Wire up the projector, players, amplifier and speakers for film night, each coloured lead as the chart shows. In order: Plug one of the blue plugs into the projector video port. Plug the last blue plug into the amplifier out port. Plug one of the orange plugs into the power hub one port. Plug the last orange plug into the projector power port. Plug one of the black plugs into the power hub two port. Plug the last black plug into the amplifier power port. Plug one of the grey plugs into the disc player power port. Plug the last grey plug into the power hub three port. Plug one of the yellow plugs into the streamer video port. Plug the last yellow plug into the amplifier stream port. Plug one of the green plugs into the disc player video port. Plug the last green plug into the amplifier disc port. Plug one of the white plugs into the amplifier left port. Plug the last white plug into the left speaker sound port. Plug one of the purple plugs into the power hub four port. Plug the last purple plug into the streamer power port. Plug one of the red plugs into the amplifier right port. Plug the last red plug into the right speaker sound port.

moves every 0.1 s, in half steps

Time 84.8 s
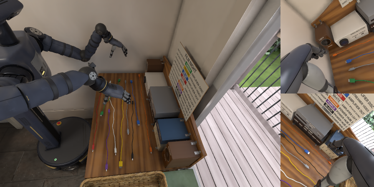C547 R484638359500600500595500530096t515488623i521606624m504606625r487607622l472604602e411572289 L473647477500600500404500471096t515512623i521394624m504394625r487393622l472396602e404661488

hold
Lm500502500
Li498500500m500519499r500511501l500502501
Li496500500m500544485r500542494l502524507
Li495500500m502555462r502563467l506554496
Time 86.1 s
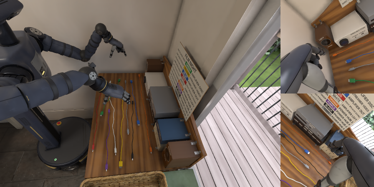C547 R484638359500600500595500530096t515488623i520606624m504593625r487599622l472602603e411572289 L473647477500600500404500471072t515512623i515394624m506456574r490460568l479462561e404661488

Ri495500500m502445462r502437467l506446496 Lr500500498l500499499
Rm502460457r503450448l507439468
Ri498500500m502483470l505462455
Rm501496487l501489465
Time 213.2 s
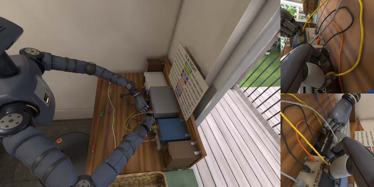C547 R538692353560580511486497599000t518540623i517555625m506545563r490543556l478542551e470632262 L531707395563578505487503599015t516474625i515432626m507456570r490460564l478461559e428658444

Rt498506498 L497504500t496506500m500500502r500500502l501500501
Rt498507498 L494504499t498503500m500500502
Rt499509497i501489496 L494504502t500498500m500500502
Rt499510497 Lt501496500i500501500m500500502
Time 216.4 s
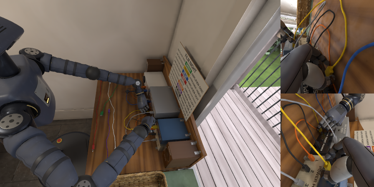C547 R538692353560579511487496599016t515525624i515569626m507544574r490540566l478539560e470632262 L533714399558581490514501599014t515474624i515432626m507457574r490460566l479461559e437651425

Li500506500
Lt500495500i500506500
Lt501496500i501507500
Lt500495500i501507500
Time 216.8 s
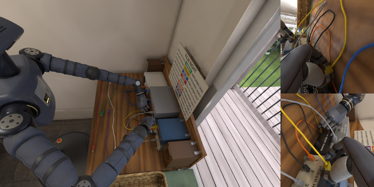C547 R538692353560579511487496599016t515525624i515569626m507544574r490540566l478539560e470632262 L533714399558581490514502599007t515469625i515436627m507457574r490460566l479461559e437651425

Lt500496499i501507498
Lt501484495i503518494m500500498r500500498l500499498
Lt503474490i505528489m500500497r500500497
Lt504470488i506530487m500500497r500500497l501500497
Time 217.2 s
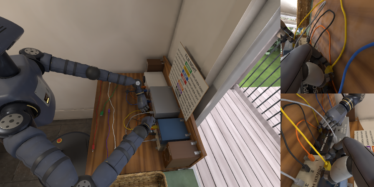C547 R538692353560579511487496599016t515525624i515569626m507544574r490540566l478539560e470632262 L533714399558581490514502599005t515467624i515438626m507456572r490460564l479460558e437651426

Lm500500497r500500497l501500498
Lm500500497r500500497l501499498
Lm500500497r500500497l500500498
Lm500500497r500500497l500500498
hold
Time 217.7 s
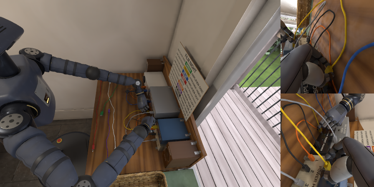C547 R538692353560579511487496599016t515525624i515569626m507544574r490540566l478539560e470632262 L533714399558581490514501599005t515467625i515438626m507456567r490460559l479460554e437651426

Lm500500497r500499497l500499498
hold
Lm500500497l500499498
R493494501500502500500 L498496501
R484488500500506500500 L493492501m500499498r499499499l500499499e488508543
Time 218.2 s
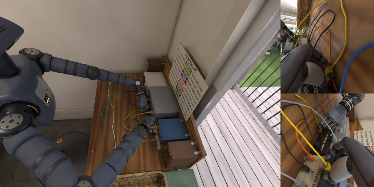C547 R537691353560579510488496599016t515525624i515569626m507544574r490540566l478539560e470631261 L533713399558581491514501599005t515467625i515439626m507456564r490459557l478459552e436652427

R476482501498514501500 L489488499e484504551
R468478505498524501500 L486484498e485504545
R463476509499532498500 L489476496r500498499
R462478510499536498500 L493474495
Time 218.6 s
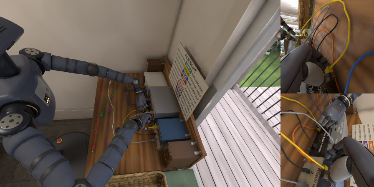C547 R530687353561579498506498600016t515525624i515569626m507544574r490540566l478539560e469631259 L530709398558581491514501599005t515467625i515439626m507455563r490457556l478458551e433653436

R460480511500538500500 L498472494
R457482514502538499500 L499474496
R454484516500536497500 L500474497500498500500
R454486516499536498500 L500474497499494498500
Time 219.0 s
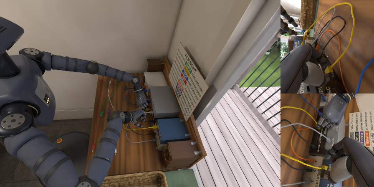C547 R521683355559578482533497594016t515525624i515569626m507544574r490540566l478539560e470635262 L530704398558581491513501599005t515467625i515439626m507455563r490457556l478458551e433651440

R452492517498538501500 L502476496498490497500
R450494517500538500500 L503480495499490496500
R447500517499536498500 L503484495500490497500
R447504517497536500500 L502486493500488497500
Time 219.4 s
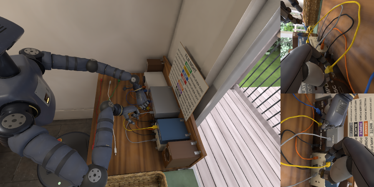C547 R510682358552578467557497582016t515525624i515569626m507544574r490540566l478539560e475639272 L531700396560580496505502600005t515467625i515439626m507455563r490457556l478458551e431650444

R447506514498538501500 L502490496499488496500
R444508514498538501500 L502494496499490496500
R443514512497536500500 L498502494498490497500
R445520511497536500500e510528577 L496508495498488497500
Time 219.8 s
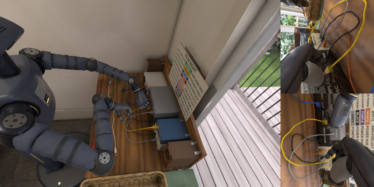C547 R497684361541578454577497564016t515525624i515569626m507544574r490540566l478539560e479645288 L531699396563578500497503600005t515467625i515439626m507455563r490457556l478458551e430651447

R447524507497536500500e506522572 L493516495498488497500
R448526508498532501500e521458575 L491520495499490496500
R450528504500528500500e528412577 L489526496500492497500
R453530496499520498500e519416572 L488534497
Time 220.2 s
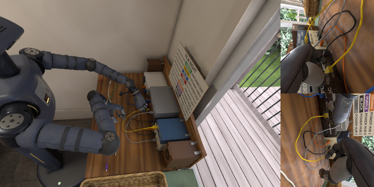C547 R486690362530578445589497545016t515525624i515569626m507544574r490540566l478539560e483639304 L529704395564577504490503599005t515467625i515439626m507455563r490457556l478458551e428653449

R458530495497512500500e508452555 L493532498499498498500
R476516496498506501500e503482526 L507520499
R493504498e501494507 L518506501
hold
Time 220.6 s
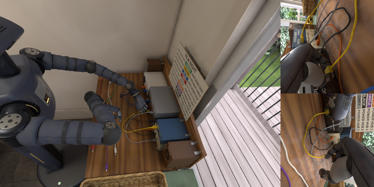C547 R482693361528577443591497542016t515525624i515569626m507544574r490540566l478539560e484632311 L531708395565576504490504599005t515467625i515439626m507455563r490457556l478458551e428655447

hold
hold
hold
hold
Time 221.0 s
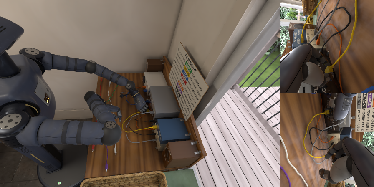C547 R481693361528578443591498542016t515525624i515569626m507544574r490540566l478539560e484632311 L531707395565576504490504599005t515467625i515439626m507455563r490457556l478458551e428655446

hold
L500498500
hold
L500498500
hold
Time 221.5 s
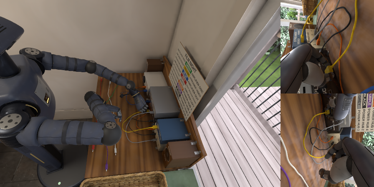C547 R482693361528578443591498542016t515525624i515569626m507544574r490540566l478539560e484632311 L531707395565576504490504599005t515467625i515439626m507455563r490457556l478458551e428655446

hold
L503502500499498506500
L507502502499498511500
L508502501500500510500
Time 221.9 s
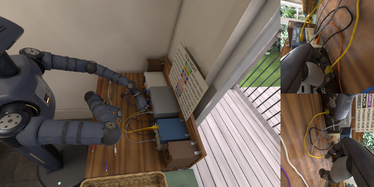C547 R482693361528578443591498542016t515525624i515569626m507544574r490540566l478539560e484632311 L532708395561579504489504599005t515467625i515439626m507455563r490457556l478458551e429654444

L507500499
hold
L501500502
L500500500498500501500
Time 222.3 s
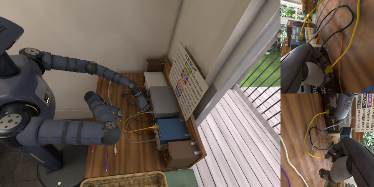C547 R482693361528578443591498542016t515525624i515569626m507544574r490540566l478539560e484632311 L532708395560580504489503599005t515467625i515439626m507455563r490457556l478458551e430654442

hold
R500500500 L500500500500500500500
hold
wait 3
L498500501
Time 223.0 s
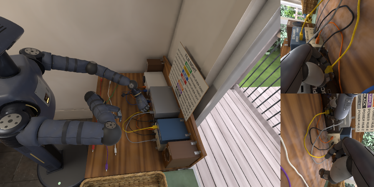C547 R482693361528578443591498542016t515525624i515569626m507544574r490540566l478539560e484632311 L532708395560580504489504599005t515467625i515439626m507455563r490457556l478458551e430654442

hold
hold
hold
L504500499
L507498499
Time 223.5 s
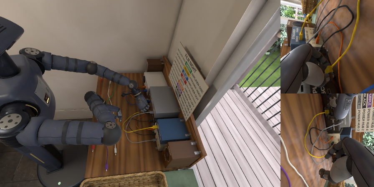C547 R482693361528578443591498542016t515525624i515569626m507544574r490540566l478539560e484632311 L533708396560580504489504599005t515467625i515439626m507455563r490457556l478458551e430654442

L507498499
L508500501
L510500503
L511500504
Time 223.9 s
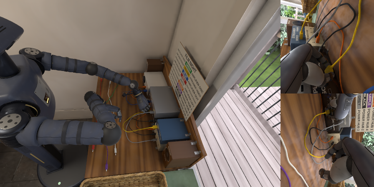C547 R481693361528578443591498542016t515525624i515569626m507544574r490540566l478539560e484632311 L534708395559580503489504599005t516467625i515439626m507455563r490457556l478458551e431654440

hold
hold
Lt501471488
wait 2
L507498505
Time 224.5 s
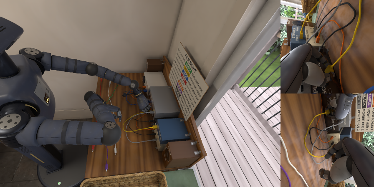C547 R481693361528578443591498542016t515525624i515569626m507544574r490540566l478539560e484632311 L534708395559580503489504599005t517467625i515439626m507455563r490457556l478458551e432654439

L507494505
L504492505
L505494506t500472488i506530487
L507494505
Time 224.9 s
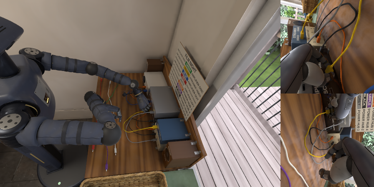C547 R481693361528578443591498542016t515525624i515569626m507544574r490540566l478539560e484632311 L534707396559581503489504599005t516467625i515438626m507455563r490457556l478458551e432653440

L507492505
hold
hold
hold
L508500507t502465483i508537480
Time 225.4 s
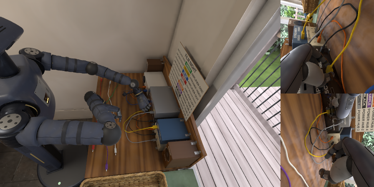C547 R481693361528578443591498542016t515525624i515569626m507544574r490540566l478539560e484632311 L534706396559581503489504599005t516467624i515438626m507455563r490457556l478458551e432653440

L511500507t502463482i508539479
L513502507
L516502508
L517502509
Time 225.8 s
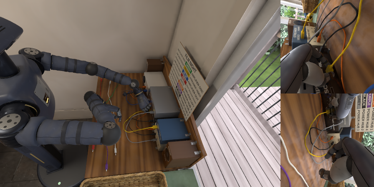C547 R481693361528578444591497542016t515525624i515569626m507544574r490540566l478539560e484632311 L535707396559581503490504599004t516466624i516438626m507455563r490457556l478458551e432653438

L517502509
hold
Lt503463481
hold
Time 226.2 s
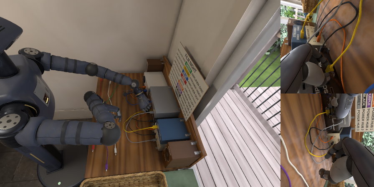C547 R481693361528578444591497542016t515525624i515569626m507544574r490540566l478539560e484632311 L535707396559581503490504599004t517466624i516438626m507455563r490457556l478458551e433653437

hold
L508496504t500480493i503522492
L502496499t499500500i500501500
Lt500502500i500499500
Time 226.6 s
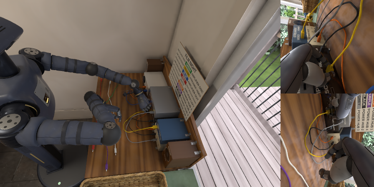C547 R481693361528578444591498542016t515525624i515569626m507544574r490540566l478539560e484632311 L535707396559581503489504599006t518467625i516437627m507455563r490457556l478458551e432653439

L502500499t500502500i500498500e499494506
L493500498t499503499i499497499
L483500498t498506500i499494499m500501503r500501502l500501501
L475502497i499496499m500501507r500504503l500500503
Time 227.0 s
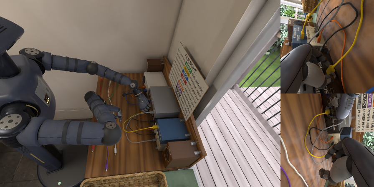C547 R482693361528578444591498542016t515525624i515569626m507544574r490540566l478539560e484632311 L534707395560580504489503599012t517471624i515433626m507455563r490457556l478458551e431653441

L475502497t498504500i500498500m500502507r500501505l500501503
L482502497t499501500i500501500m499500506r500501503l501503504
Lt499500500m499500505r500499505l501502505
Lm500500502r500501505l500500503
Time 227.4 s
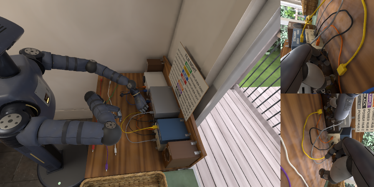C547 R482693361528578443591498542016t515525624i515569626m507544574r490540566l478539560e484632311 L530707395560580504489504599015t516474624i515431626m506457572r490459561l478461556e429653445

Lm500500502r500501505l500499503
Lr500500502l501500502
L498502501t500501500i500499500r500500501l501500501
L488508504502496496500l501501501
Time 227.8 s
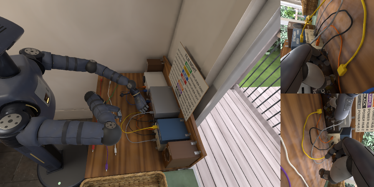C547 R482693361528578443591498542016t515525624i515569626m507544574r490540566l478539560e484632311 L530708395560580504489503599016t515475624i515431626m506457574r490460566l479461559e429653445

L479518506502492493500
L475528507501492494500
L478530505500496497500i500501500
L487524503
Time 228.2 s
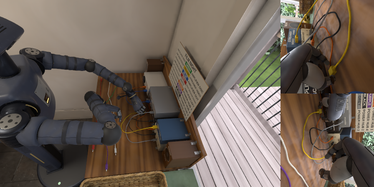C547 R481693361528578443591498542016t515525624i515569626m507544574r490540566l478539560e484632311 L525713396562578508484503599016t515475624i515431626m506457574r490460566l479461560e425656450

L496516501
L500508500
L500506500
hold
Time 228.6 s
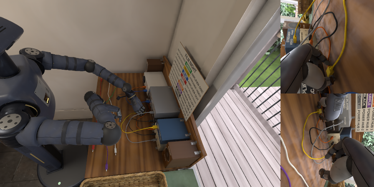C547 R481693361528578443591498542016t515525624i515569626m507544574r490540566l478539560e484632311 L525714396563578508484503599016t514475624i515431626m506457574r490460566l479461560e425657450

L500506500500500500500
hold
Lt502500500
Lt502496500i500505500
L500504500t502495500i500506500
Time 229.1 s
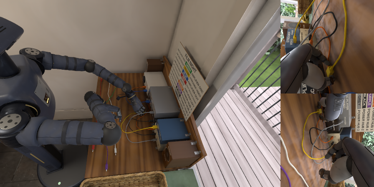C547 R481693361528578443591498542016t515525624i515569626m507544574r490540566l478539560e484632311 L525714396563577508484503599016t514475624i515432626m506457574r490460566l479461560e425657451

Lt501495500i500506500
Lt501495500i500507500
L500504500t502495500i501507500
Lt501495500i501508499
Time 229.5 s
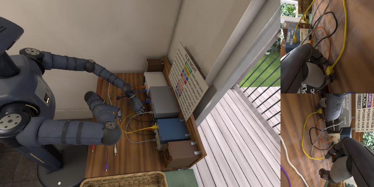C547 R481693361528578443591498542016t515525624i515569626m507544574r490540566l478539560e484632311 L525714396563577508484503599008t514471625i515438627m506457574r490460566l479461560e425657451

Lt501495499i501508498
Lt502485495i503518493m500500498r500499498l500500498
Lt504476491i505526489m500500497r500500497l500500497
Lt504472489i505528487m500500497r500500497l501500497
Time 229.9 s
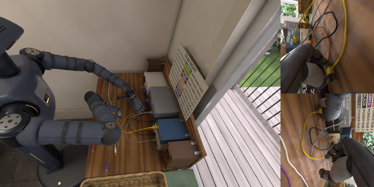C547 R481693361528578443591498542016t515525624i515569626m507544574r490540566l478539560e484632311 L525714396563577508484503599006t514470624i516441626m506457572r490460564l479461558e425657451

Lt504472489m500500497r500500497l501499497
Lm500500497r500500497
Lm500500497r500500497l500500498
Li504528487m500500497r500500497l500500498
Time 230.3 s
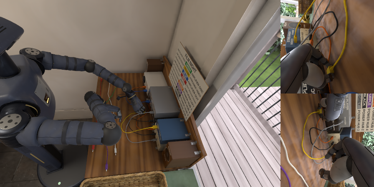C547 R481693361528578443591498542016t515525624i515569626m507544574r490540566l478539560e484632311 L525714396563577508484503599005t514469624i517440626m506457568r490460561l479460555e425657451

hold
Lm500500497r500499497l500499498
hold
hold
R503494500500496500500 L498502501m500499498r499499499l500499499
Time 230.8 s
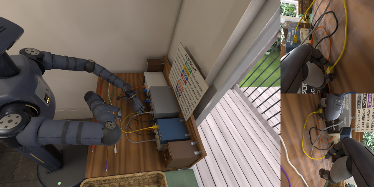C547 R482693361528578444591498542016t515525624i515569626m507544574r490540566l478539560e484632311 L525714396563577508484503599005t514469624i516440626m506456565r490459557l479460552e425657451

R504490499500490500500e502474493 L498498501e507488502
R509486495502480499500e505452483 L500494500e507486502
R515484493502470499500e504450466 L502490499t505477491i504525489m500499499r500499499l500499499e501494502
R525484490500464500500e502456448 L500488497500502500500t504484496i502517494e503496500
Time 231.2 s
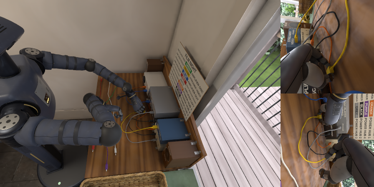C547 R485690361538578450582497557016t515525624i515569626m507544574r490540566l478539560e484625307 L525712396563578508484503599007t514469624i516441626m506455563r490458556l478458551e425655451

R534484488500462500500e496462431 L500488497t503487497i502514496r500499499
R540482486500462500500e491474418 L503490498502502499500
R544484485500464500500e486480412 L503492498t502486496i502514495
R550484486500464500500 L503490498499502498500
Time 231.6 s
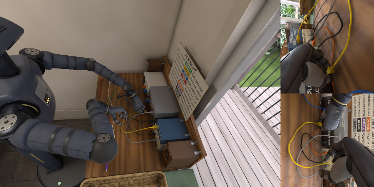C547 R494687358550577461563497577016t515525624i515569626m507544574r490540566l478539560e483618291 L526710396563577507486502599007t515470625i516440626m506455562r490457556l478458551e426654451

R554484485502462499500 L503490498
R559486484502462499500 L504492499
R560488483502462499500 L506492498500502500500
R559490484502462499500 L506494498
